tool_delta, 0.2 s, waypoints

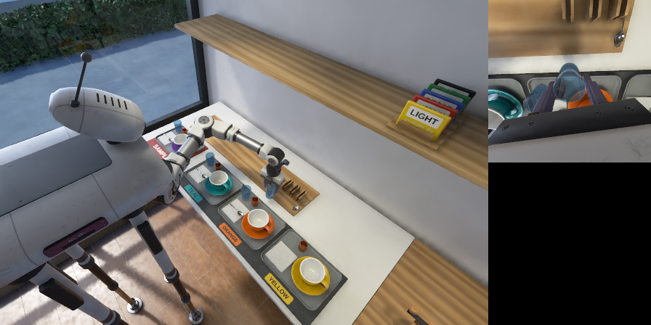R 143 995 779, 0 100 1, 79 1 -62, 52. Base. Camera 1123, 1 72 69, 100 -1 0

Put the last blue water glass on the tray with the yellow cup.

R471547497499500504494
